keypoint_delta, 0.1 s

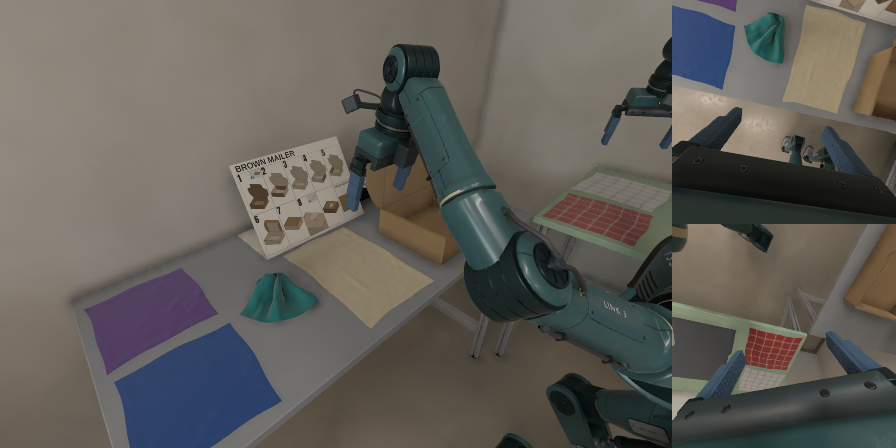R 722 264 807, 8 97 22, -95 0 32, 110. L 68 262 542, -16 97 17, 75 1 66, 110. Base. Camera 624, -1 52 86, 100 2 0

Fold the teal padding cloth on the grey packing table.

R499500500 L499501500500499500500499500 B505516504
